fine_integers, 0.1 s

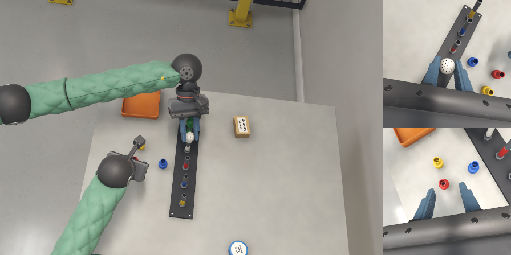R 867 322 80, 23 55 -80, 92 -39 -1, 46. L 1032 394 100, 9 -58 -81, -99 -15 0, 27. Camera 858 -326 1350, 12 51 -85, 99 -7 10
86678,32188,8044,-22474,-14808,-7346,4604,103223,39432,10047,20130,-17288,6561,2652

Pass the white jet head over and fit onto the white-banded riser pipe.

86655,32177,8077,-22475,-14807,-7344,4604,103200,39422,9050,20140,-17292,6556,7
